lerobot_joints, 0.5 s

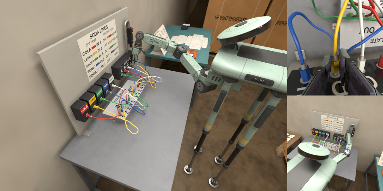R joints 36 107 -79 61 109 -97 19, 863 12 203, 9 23 -97, -20 96 21, 15. Torso joints 616. Base. Camera 112 1006 915, 41 -62 -66, -84 -55 -1
{"j1.pos": 36.1, "j2.pos": 106.7, "j3.pos": -78.5, "j4.pos": 61.0, "j5.pos": 108.9, "j6.pos": -96.7, "j7.pos": 19.3, "grip.pos": 13, "t1.pos": 616.4, "forward.pos": 0.0, "left.pos": 0.0, "turn_left.pos": 0.0}

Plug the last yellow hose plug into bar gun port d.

{"j1.pos": 34.8, "j2.pos": 106.0, "j3.pos": -78.5, "j4.pos": 59.1, "j5.pos": 107.2, "j6.pos": -94.5, "j7.pos": 18.6, "grip.pos": 0, "t1.pos": 616.4, "forward.pos": 0.0, "left.pos": 0.0, "turn_left.pos": 0.0}
